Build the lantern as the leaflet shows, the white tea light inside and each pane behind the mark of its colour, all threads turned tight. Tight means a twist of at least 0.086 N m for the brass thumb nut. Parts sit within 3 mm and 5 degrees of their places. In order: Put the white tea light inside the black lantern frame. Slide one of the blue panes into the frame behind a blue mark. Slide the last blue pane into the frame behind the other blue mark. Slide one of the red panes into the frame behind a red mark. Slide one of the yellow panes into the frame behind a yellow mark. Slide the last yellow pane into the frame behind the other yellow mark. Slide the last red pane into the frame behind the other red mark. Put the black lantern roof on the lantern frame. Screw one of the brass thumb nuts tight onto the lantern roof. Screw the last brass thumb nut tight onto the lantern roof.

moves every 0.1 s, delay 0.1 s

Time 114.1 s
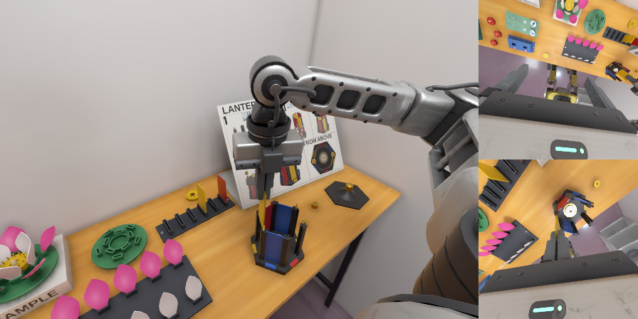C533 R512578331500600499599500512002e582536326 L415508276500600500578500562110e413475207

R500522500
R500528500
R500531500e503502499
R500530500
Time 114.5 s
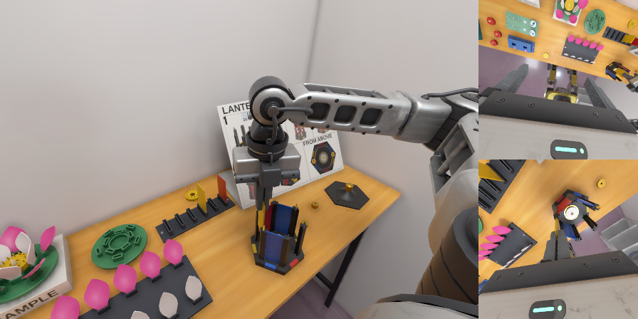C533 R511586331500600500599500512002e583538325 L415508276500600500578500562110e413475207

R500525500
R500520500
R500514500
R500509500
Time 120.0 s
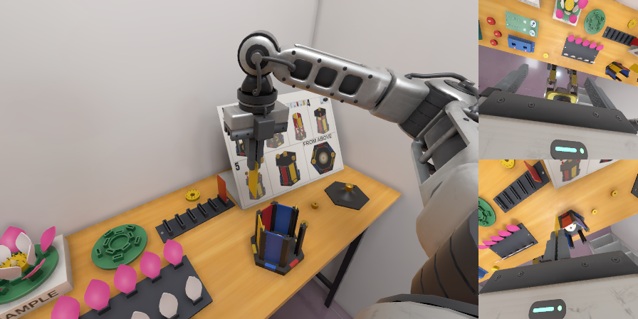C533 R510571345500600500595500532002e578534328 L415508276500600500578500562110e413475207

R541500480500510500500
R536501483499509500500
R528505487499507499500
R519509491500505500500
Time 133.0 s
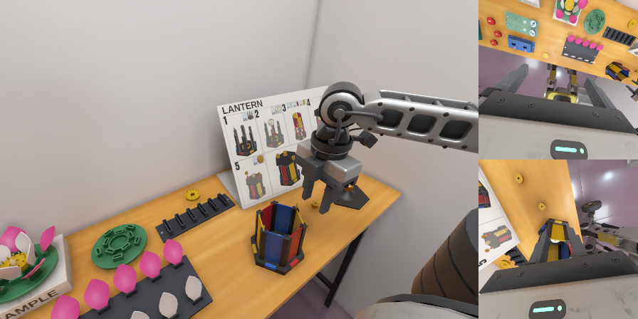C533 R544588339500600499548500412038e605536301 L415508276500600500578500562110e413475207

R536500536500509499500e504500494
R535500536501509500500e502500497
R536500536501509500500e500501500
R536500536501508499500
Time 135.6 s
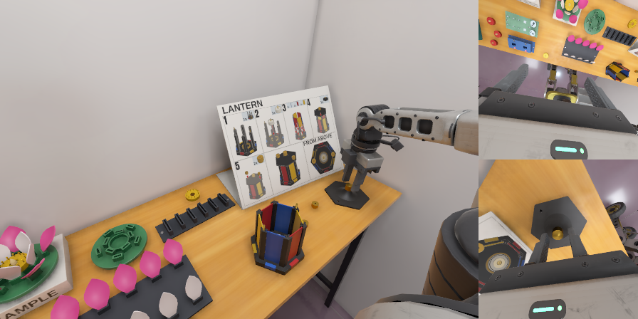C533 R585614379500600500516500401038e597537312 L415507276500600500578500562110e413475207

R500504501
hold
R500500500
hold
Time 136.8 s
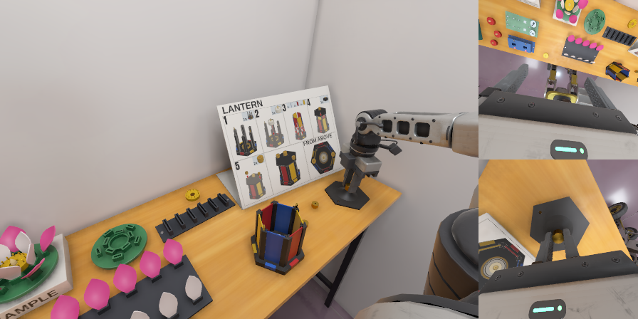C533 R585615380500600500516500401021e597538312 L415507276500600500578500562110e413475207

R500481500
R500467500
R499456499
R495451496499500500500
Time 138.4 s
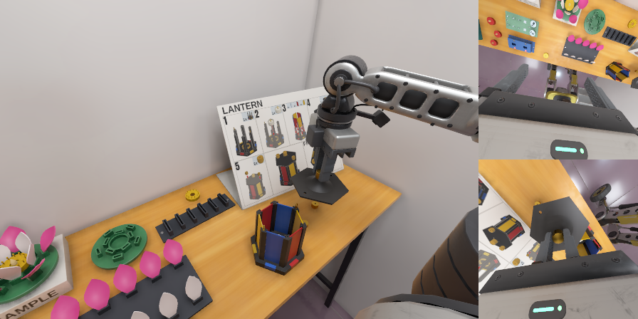C533 R542580347500600500513500401021e600535308 L415508276500600500578500562110e413475207

R460500469500501500500
R466501473
R474503479499501501500
R484506488
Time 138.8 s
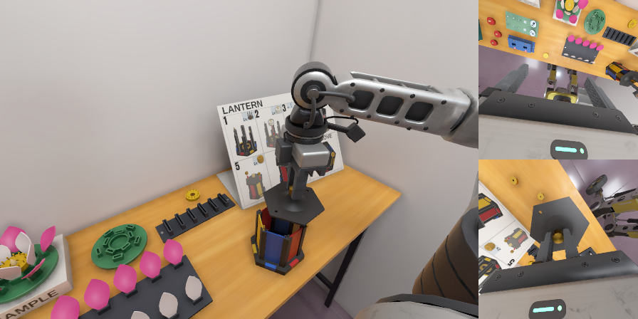C533 R527581336501600501512500401021e595535315 L415508276500600500578500562110e414475207

R493508495
R498506498500500500500
hold
hold
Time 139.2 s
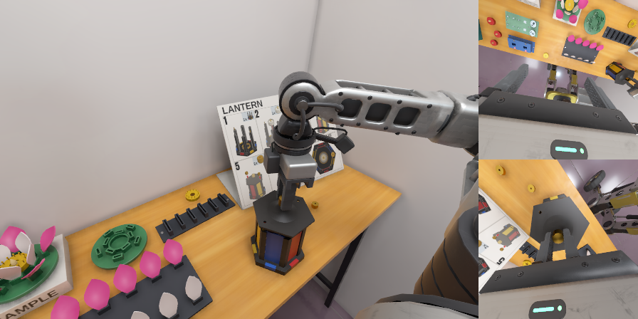C533 R522584332500600500511500401021e593536317 L415508276500600500578500562110e413475207

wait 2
R500501501
R500503502
R500504501
R500504500
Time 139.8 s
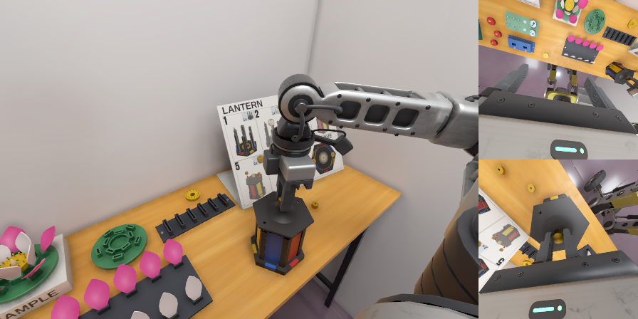C533 R522584333500600500511500401021e593536317 L415508276500600500578500562110e413475207

R500504500
R500504500
hold
hold
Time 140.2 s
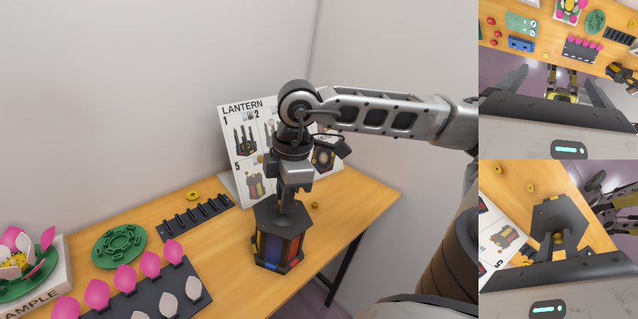C533 R522586333500600500512500401021e593536317 L415508276500600500578500562110e413475207

hold
R500502500
R500504500
R500505500
R500504500
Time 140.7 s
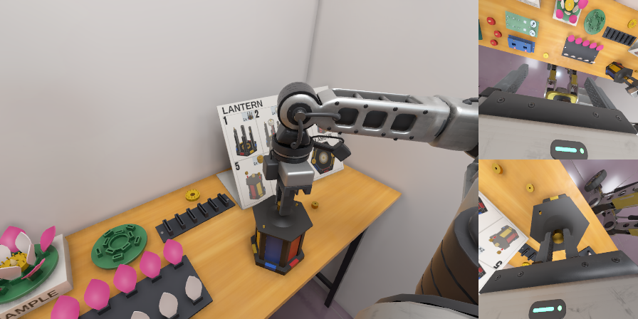C533 R522588333500600500511500401021e593536317 L415508276500600500578500562110e413475207

hold
R500501500
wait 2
R500501500500499500513
hold
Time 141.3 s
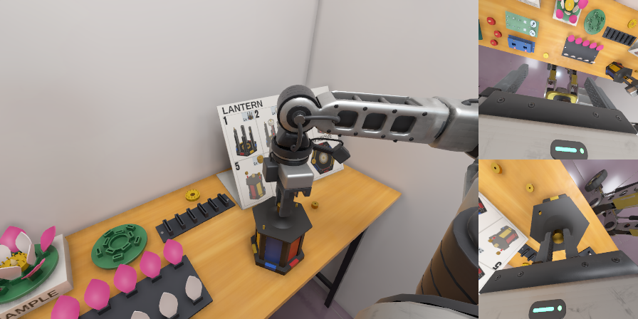C533 R522588333500600500511500401021e593536317 L415508276500600500578500562110e413475207

hold
hold
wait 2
R500492500
R503484501
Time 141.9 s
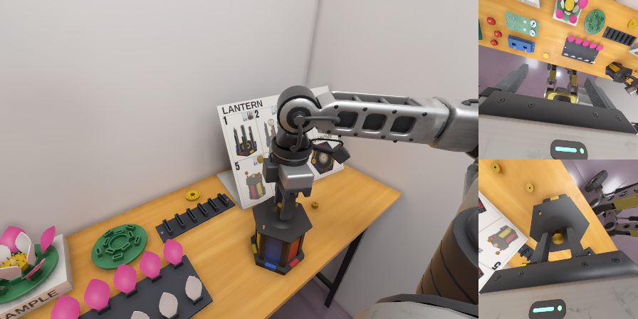C533 R522589333500600500512500401034e593536317 L415508276500600500578500562110e413475207

R513481510500496500500
R525483520500492500500
R535490527500489500500
R539499530499488500500
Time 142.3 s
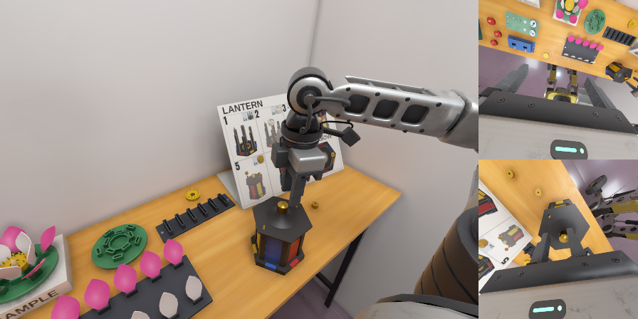C533 R530581338500600500520500402034e598535311 L415508276500600500578500562110e414475207

R534512526500489499500e512503485 Le500500499
R526524520500491499500
R514533512
R506538504
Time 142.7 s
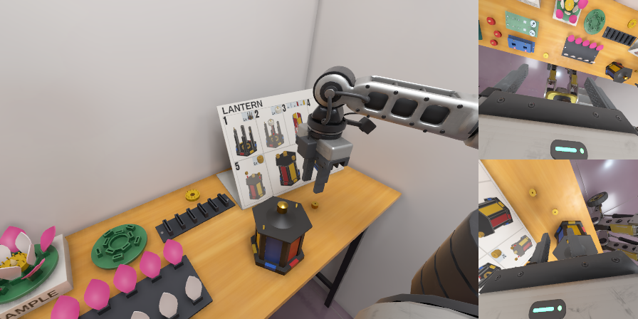C533 R543588348500600499534499406034e602536306 L415508276500600500578500562110e413475207

R501540501501500500500
R500539500
R499536500
R499532500
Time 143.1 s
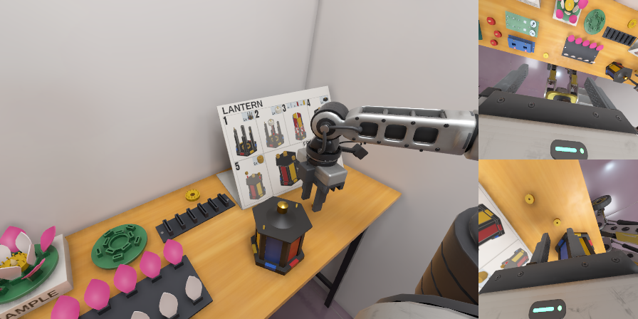C533 R544605349500600500534499406034e601536308 L415508276500600500578500562110e413475207

R500523499
R500515499
R500507500
hold
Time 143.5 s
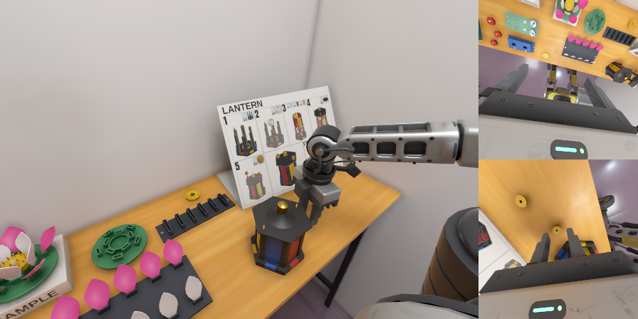C533 R544614349500600500535500406034e600537309 L415508276500600500578500562110e413475207

hold
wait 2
R499503501500503500500
R499506502500505500500
R499510501500506500500
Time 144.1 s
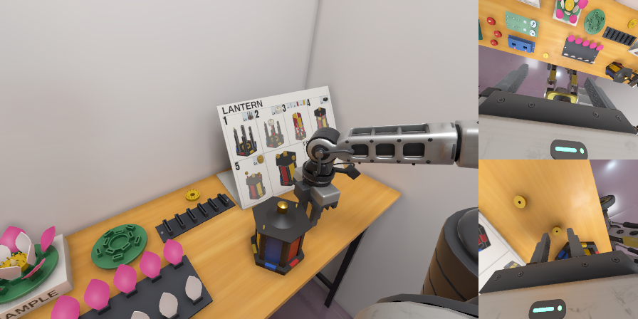C533 R544614349500600500533500406034e600537309 L415508276500600500578500562110e413475207

R499511501500506500500
R499510501
R500508501
hold
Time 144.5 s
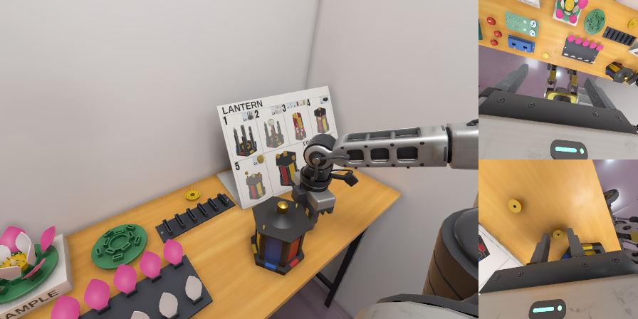C533 R543619349500600500526500403034e598537311 L415508276500600500578500562110e413475207

R500501500
hold
hold
R500500500500500500466
hold
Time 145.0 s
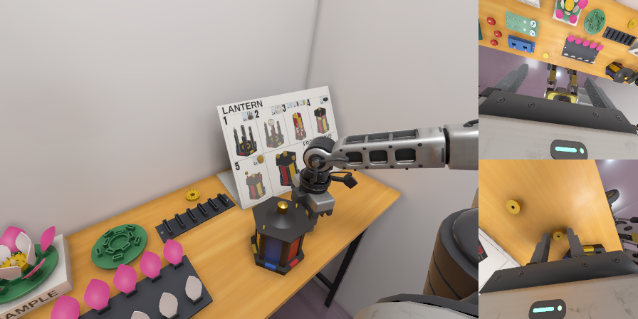C533 R544620349500600500526500403023e598538311 L415508276500600500578500562110e413475207

hold
hold
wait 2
R500492500
R500482500
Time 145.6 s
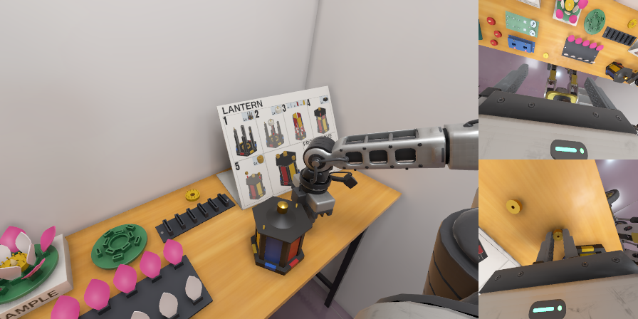C533 R544620349500600500526500403019e598538311 L415508276500600500578500562110e413475207

R500468500501500501500
R500457500
R500450500500500500500
R499449499
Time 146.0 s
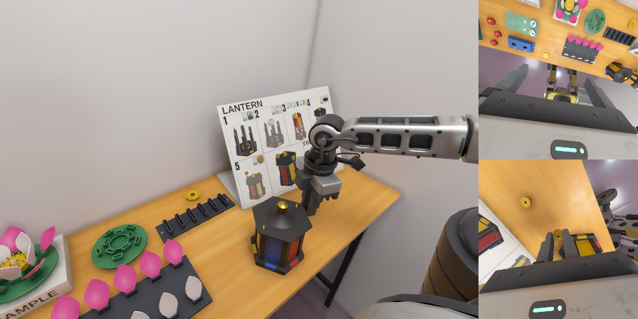C533 R544601350499600501526501403019e601536307 L415508276500600500578500562110e413475207

R496453496499497500500
R492460493500491500500
R491475492500481500500
R493489493500471499500
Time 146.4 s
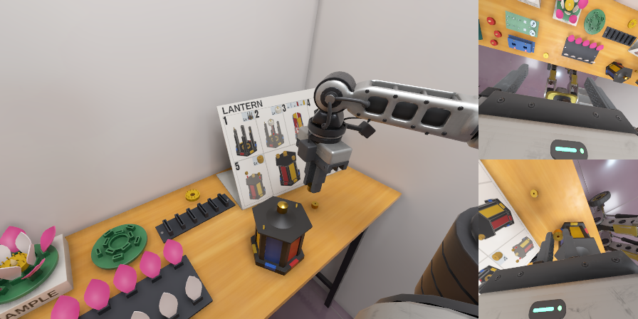C533 R541584347499600501540501408019e601535307 L415508276500600500578500562110e413475207

R493496494500467499500
R493497494499466500500
R492497493499466500500
R491498492500466500500
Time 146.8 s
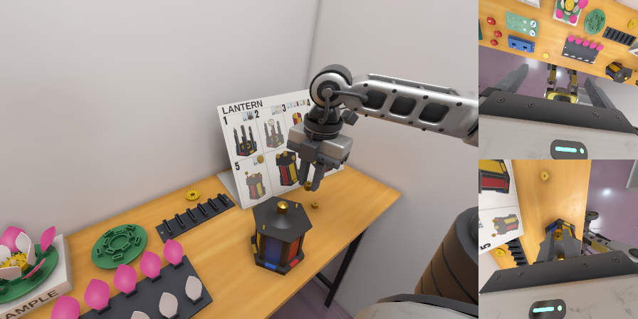C533 R538583344500600500580500439019e600535309 L415508276500600500578500562110e414475207

R491499492500467500500
R492500492500469500500
R493501493500474500500
R493500495500479500500
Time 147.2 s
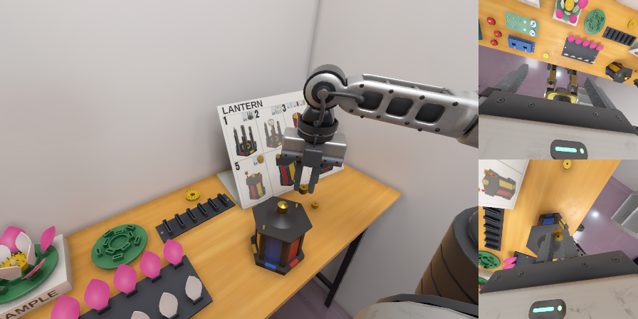C533 R534583341500600500598500481019e599535310 L415508276500600500578500562110e413475207

R495500496500485500500
R497500497500491500500
R499500499500496500500
hold
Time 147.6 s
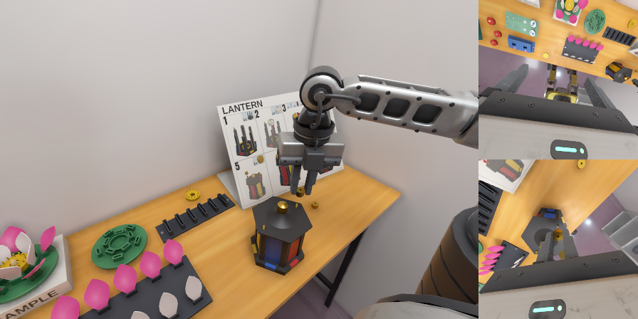C533 R533583340500600500600500497019e598535311 L415508276500600500578500562110e413475207

hold
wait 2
R500506500
R499513501
R499515501
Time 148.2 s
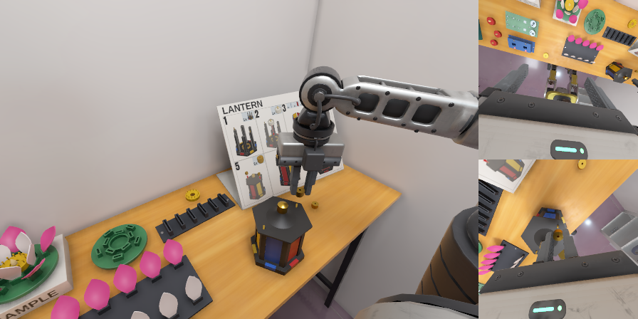C533 R533584340500600500600500497019e598535311 L415508276500600500578500562110e413475207

R500513500
R500510500
R500507500
R500504500
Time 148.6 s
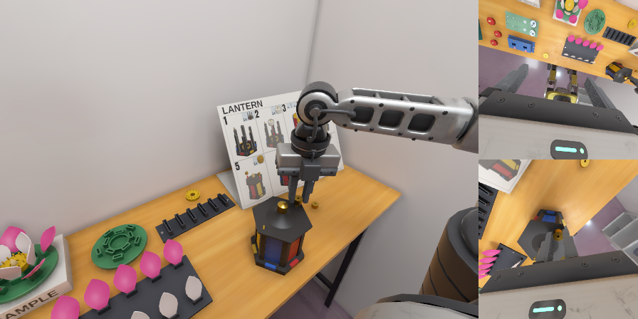C533 R532590340500600500600500497019e598536311 L415508276500600500578500562110e414475207

hold
hold
hold
R500501500
R500502500
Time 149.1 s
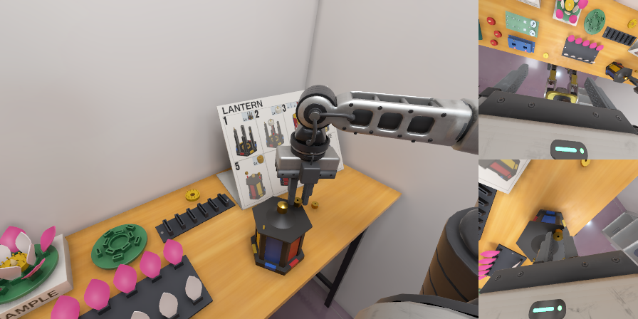C533 R532590340500600500600500497019e598536311 L415508276500600500578500562110e413475207

R500503500
R500503500500503500500
R500502500500522500500
R500503500500542500500
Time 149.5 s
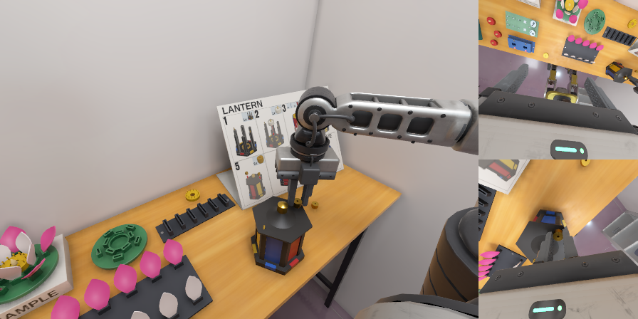C533 R532591340500600500600500491019e598536311 L415508276500600500578500562110e413475207

R500503500500551500500
R500503500500553500500
R500503500500554500500
R500503500500554500500
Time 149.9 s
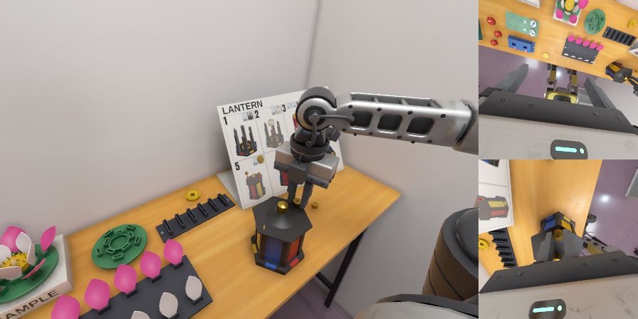C533 R532591340500600500567500425019e598535311 L415508276500600500578500562110e413475207

R500503500500554500500
R500503500500554500500
R500503500500554500500
R500503500500553500500
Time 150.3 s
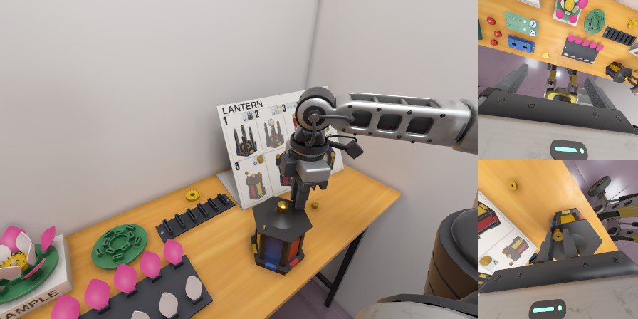C533 R532591340500600500493500400019e598535311 L415508276500600500578500562110e413475207

R500503500500553500500
R500503500500554500500
R500503500500554500500
R500503500500554500500
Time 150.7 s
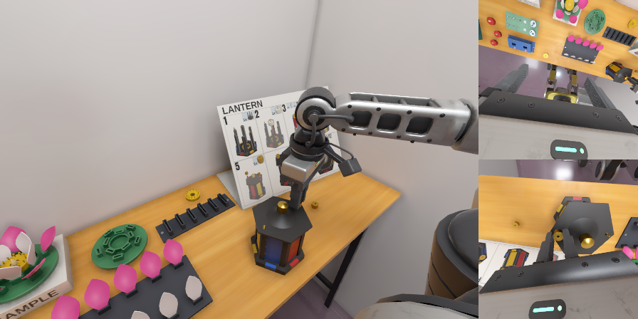C533 R532591340500600500424500435019e598535311 L415508276500600500578500562110e413475207

R500503500500554500500
R500503500500554500500
R500503500500554500500
R500503500500554500500
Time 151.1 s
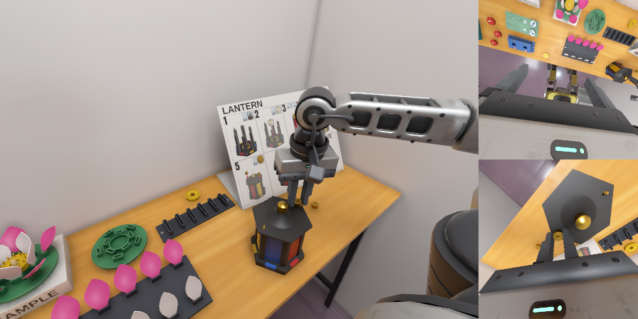C533 R532591340500600500400500509019e598535311 L415508276500600500578500562110e413475207

R500503500500554500500
R500503500500553500500
R500503500500553500500
R500503500500554501500
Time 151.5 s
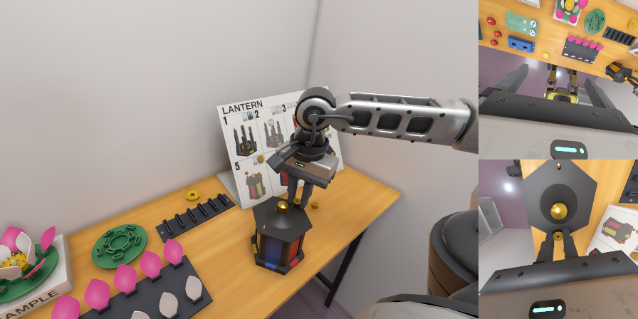C533 R532591340501600500437500577019e598535311 L415508276500600500578500562110e413475207

R500503500500554501500
R500503500499550500500
R500503500499532500500
R500503500500512500510
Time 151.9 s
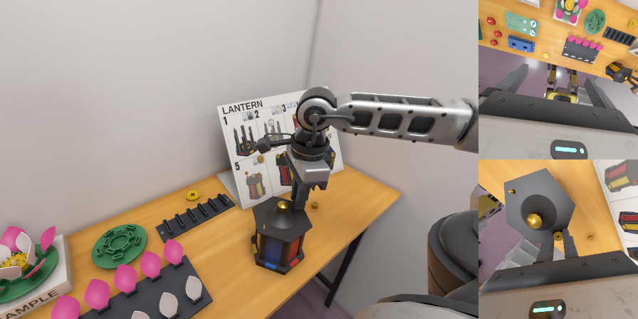C533 R532591340500600500505500600019e598535311 L415508276500600500578500562110e414475207

R500503500500502500509
hold
hold
R500500500500497500500
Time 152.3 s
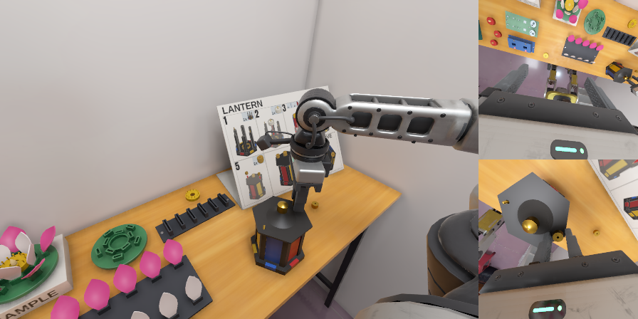C533 R532592340500600500509500600028e598535311 L415508276500600500578500562110e413475207

R500500500500478500500
R500500500500458500500
R500500500500448500500
R500499500500446500500
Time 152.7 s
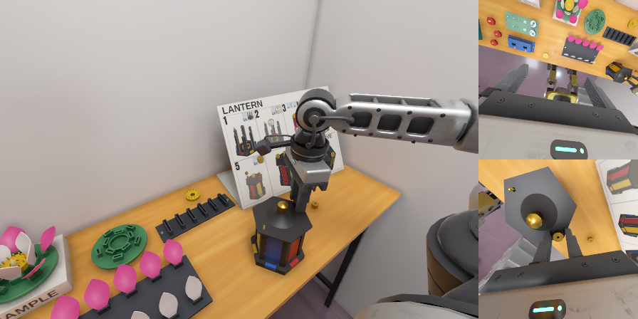C533 R533592340500600500478500597028e598535311 L415508276500600500578500562110e413475207

R500499500500446500500e500503501
R500500500500446500500
R499500500500446500500
R500500500500447500500
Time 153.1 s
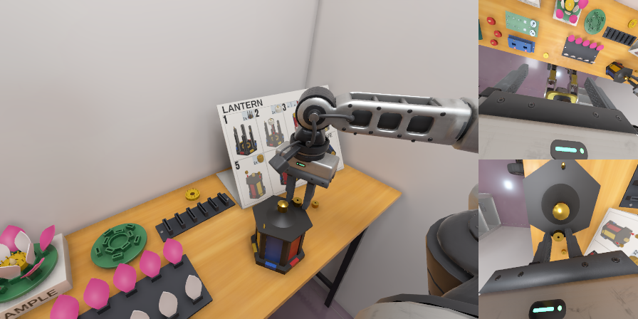C533 R532591340500600500409500542028e598535311 L415507276500600500578500562110e414475207

R500500500500447500500
R500500500500446500500
R500500500500446500500
R500500500500446500500
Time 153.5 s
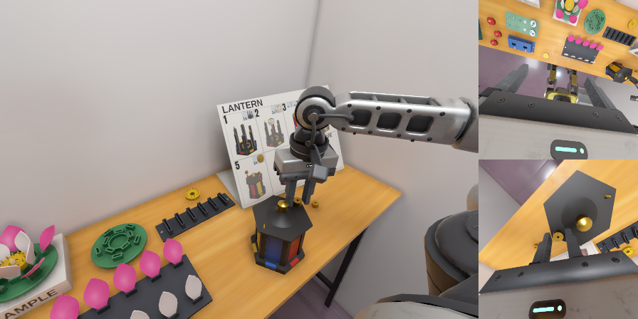C533 R532591340501600500407500464028e598535311 L415507276500600500578500562110e414475207

R500499500500447500500
R500500500500447500500
R500500500500446500500
R500500500500446501500
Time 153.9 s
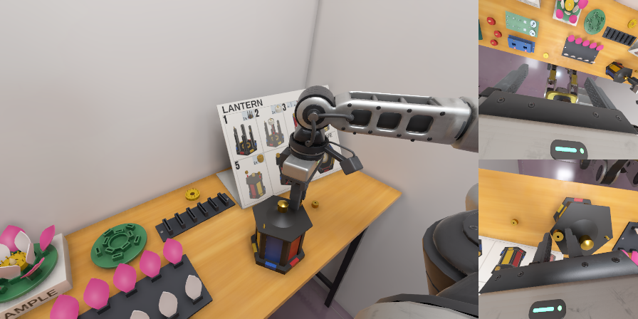C533 R532591340501600500461500408028e598534311 L415507276500600500578500562110e414475207

R500500500500446501500
R500500500500446500500
R500500500500446500500
R500500500500447500500
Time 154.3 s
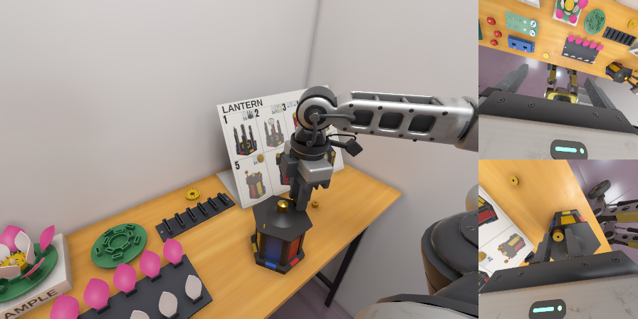C533 R532591340500600500540500408028e598534311 L415507276500600500578500562110e414475207

R500499500500447500500
R500499500500446500500
R500500500500446500500
R500500500500446500500
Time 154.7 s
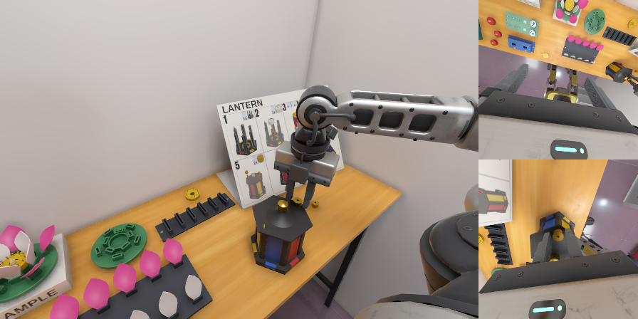C533 R532590340500600500590500456028e599534311 L415507276500600500578500562110e414475207

R500500500500447500500
R500500500500450500500
R500500500500469500500
R500500500500489500500
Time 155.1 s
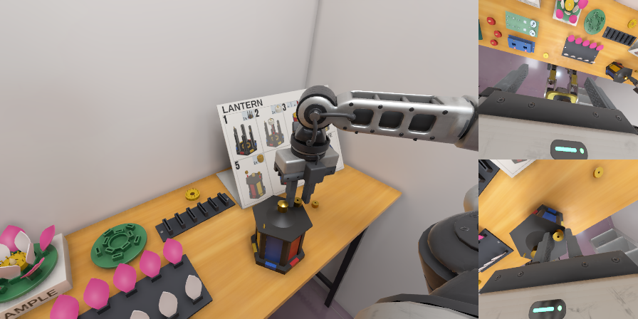C533 R532590340500600500595501532028e599534311 L415507276500600500578500562110e414475207

hold
R500500500500500500473
hold
hold
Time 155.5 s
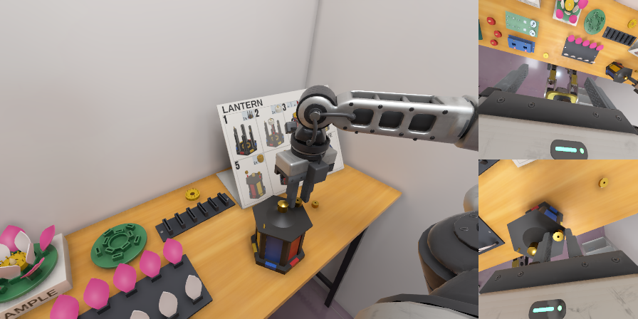C533 R532590340500600500591501542018e599534311 L415507276500600500578500562110e414475207

hold
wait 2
R500500500500522500500
R500500500500545500500
R500500500500553500500
